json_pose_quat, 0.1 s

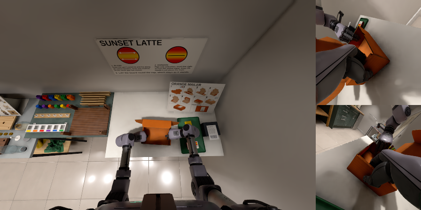R 292 -103 39, 1 21 -98, -7 98 21, 6, tips 16 37 124, 21 58 125, 5 57 124, -12 43 54, -28 41 51. L 306 121 37, 33 -2 -94, 6 100 0, 3, tips 14 -37 122, 21 -55 123, 5 -56 123, -12 -43 56, -28 -40 51. Base. Camera 216 -1 976, 36 -1 -93, -2 -100 0
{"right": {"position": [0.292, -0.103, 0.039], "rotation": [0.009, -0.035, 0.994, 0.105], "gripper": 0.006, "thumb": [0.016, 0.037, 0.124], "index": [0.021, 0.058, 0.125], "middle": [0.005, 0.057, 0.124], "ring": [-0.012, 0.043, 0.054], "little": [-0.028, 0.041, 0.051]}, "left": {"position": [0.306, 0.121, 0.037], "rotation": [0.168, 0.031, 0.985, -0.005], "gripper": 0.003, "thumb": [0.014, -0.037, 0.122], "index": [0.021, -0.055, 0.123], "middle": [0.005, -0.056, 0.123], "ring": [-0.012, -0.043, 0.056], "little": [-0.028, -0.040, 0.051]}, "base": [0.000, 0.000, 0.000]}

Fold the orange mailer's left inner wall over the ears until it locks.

{"right": {"position": [0.287, -0.103, 0.029], "rotation": [-0.003, -0.034, 0.994, 0.104], "gripper": 0.001, "thumb": [0.016, 0.046, 0.121], "index": [0.022, 0.054, 0.123], "middle": [0.005, 0.056, 0.123], "ring": [-0.012, 0.043, 0.056]}, "left": {"position": [0.307, 0.122, 0.032], "rotation": [0.190, 0.030, 0.981, 0.003], "gripper": 0.000, "thumb": [0.020, -0.068, 0.107], "index": [0.020, -0.041, 0.117], "middle": [0.005, -0.042, 0.116], "little": [-0.028, -0.041, 0.051]}}
